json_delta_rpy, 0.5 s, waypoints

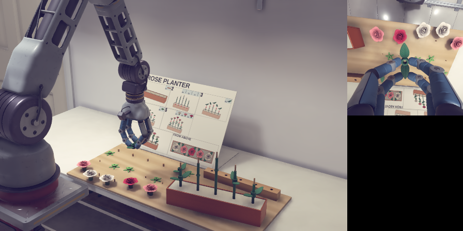R 669 -12 146, 0 1 -100, -14 99 1, 13, tips 19 -14 146, 18 14 146, -18 12 145, -18 -12 145. Base. Camera -416 -927 802, 76 53 -37, 57 -82 0

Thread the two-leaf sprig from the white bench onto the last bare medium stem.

{"arm": {"position": {"x": 0.9, "y": -127.4, "z": 30.3}, "rotation": {"roll": -0.7, "pitch": 0.4, "yaw": 15.3}, "grip": 0.00, "thumb": {"thumb_x": 0.0, "thumb_y": 2.4, "thumb_z": -0.8}, "index": {"index_x": 0.0, "index_y": -3.5, "index_z": -1.1}, "middle": {"middle_x": 0.0, "middle_y": -0.2, "middle_z": 0.0}, "ring": {"ring_x": 0.0, "ring_y": 0.2, "ring_z": 0.0}}, "base": {"forward": 0.0, "left": -0.2, "turn_left": 0.0}}
